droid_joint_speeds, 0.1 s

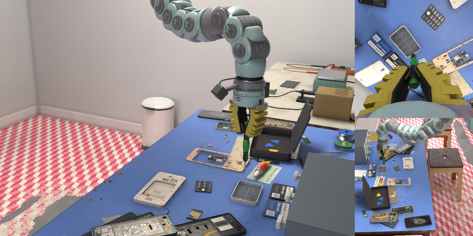R joints 22 16 6 14 10 -34 -94, 632 -215 153, 4 1 -100, -91 41 -3, 6. Torso joints 722. Camera 824 -1044 472, -38 86 -33, 91 41 3

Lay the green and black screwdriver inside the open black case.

[-0.66, -0.23, 0.78, 0.29, 1.88, -0.10, 1.88, 1.00, 0.007]
